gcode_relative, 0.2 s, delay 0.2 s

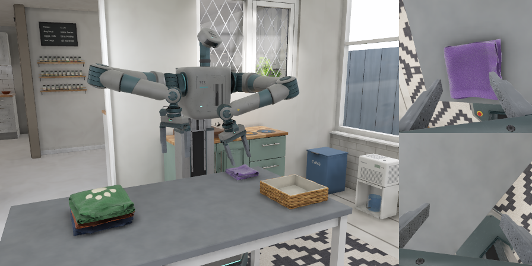R 430 -345 162, 0 1 -100, -89 -45 0, 128. L 436 3 87, 1 35 -94, -3 -94 -35, 85. Base. Camera 1744 -845 517, -89 42 -19, 43 90 -1

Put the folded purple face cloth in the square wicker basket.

T2 G91 G1 X0.0 Y22.2 Z-16.0 A-6.9 B0.2 C0.0 S85.3
